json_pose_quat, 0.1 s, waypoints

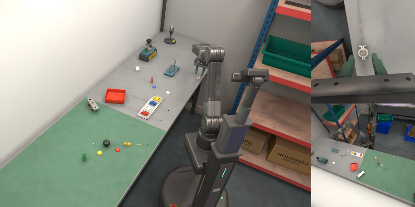R 622 -115 49, -1 1 -100, 65 76 0, 40. Base. Camera -987 703 1228, 72 -22 -66, -22 -97 8
{"arm": {"position": [0.622, -0.115, 0.049], "rotation": [0.003, -0.344, -0.939, -0.002], "gripper": 0.040}, "base": [0.000, 0.000, 0.000]}

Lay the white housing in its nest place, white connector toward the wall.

{"arm": {"position": [0.622, -0.116, 0.043], "rotation": [0.001, -0.343, -0.939, -0.001]}}
